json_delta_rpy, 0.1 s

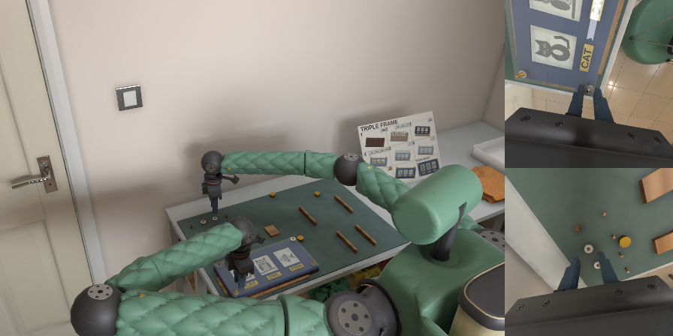R 925 203 74, 0 0 -100, -96 27 0, 33. L 516 296 83, 0 0 -100, -100 1 0, 18. Base. Camera -443 774 1188, 74 -40 -53, -47 -88 1

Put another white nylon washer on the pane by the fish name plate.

{"right": {"position": {"x": -0.1, "y": 0.1, "z": -8.7}}, "left": {"position": {"x": -0.2, "y": 3.5, "z": -3.6}, "grip": 0.12}}
